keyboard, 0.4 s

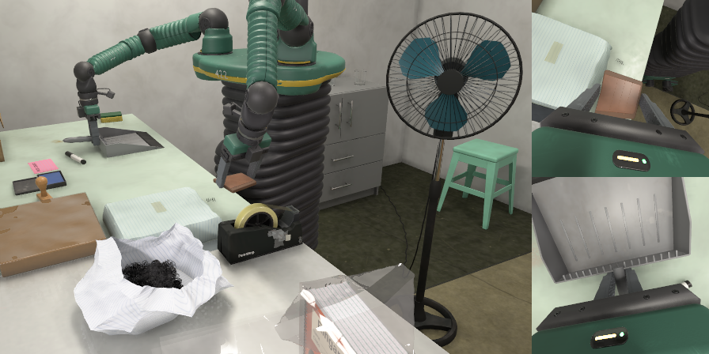R -652 540 1685, 0 100 0, 50 0 -87, 22. L -82 462 1120, -27 89 37, 81 0 59, 85. Base. Camera 572, 0 38 92, 100 1 0

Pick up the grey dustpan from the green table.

R> d2 r15 s1 x22 L> x10
